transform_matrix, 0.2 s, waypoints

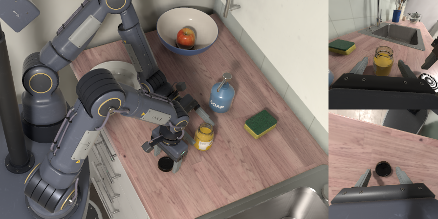R 413 -82 28, 0 0 -100, -53 85 0, 72. L 540 -9 52, 58 -75 -33, -79 -61 0, 88. Camera 98 -969 1445, 19 60 -78, 98 -20 9
right matrix: -0.848 -0.531 -0.004 0.413 -0.531 0.848 -0.002 -0.082 0.004 0.000 -1.000 0.028; gripper: 0.072
left matrix: 0.201 -0.790 0.579 0.540 -0.257 -0.613 -0.747 -0.009 0.945 0.002 -0.326 0.052; gripper: 0.088

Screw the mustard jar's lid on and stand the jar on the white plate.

right matrix: -0.848 -0.530 -0.002 0.414 -0.530 0.848 -0.001 -0.082 0.002 0.001 -1.000 0.017
left matrix: 0.199 -0.789 0.581 0.548 -0.257 -0.614 -0.746 -0.020 0.946 -0.001 -0.325 0.048
